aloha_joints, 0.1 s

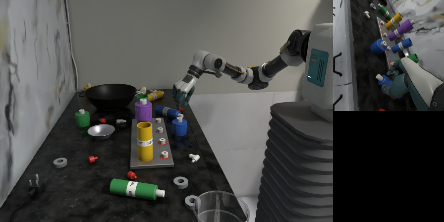R joints 7 52 124 58 -74 -21, 458 -335 68, 17 -16 -97, 71 70 1, 18, tips 15 23 124, 15 70 125, 6 43 75, -10 40 66, -21 39 60. Torso joints 323. Base. Camera 653 802 503, -10 -92 -37, -99 11 0
[0.131, 0.908, 2.163, 1.017, -1.300, -0.358, 0.19, 0.015, 0.023, 0.124, 0.015, 0.070, 0.125, 0.006, 0.043, 0.075, -0.010, 0.040, 0.066, -0.021, 0.039, 0.060, 0.323, 0.000, 0.000, 0.000]

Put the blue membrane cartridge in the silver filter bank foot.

[0.079, 0.795, 2.226, 0.796, -1.312, -0.413, 0.07, 0.016, 0.035, 0.122, 0.016, 0.060, 0.123, 0.006, 0.043, 0.074, -0.010, 0.040, 0.065, -0.021, 0.039, 0.059, 0.323, 0.000, 0.000, 0.000]
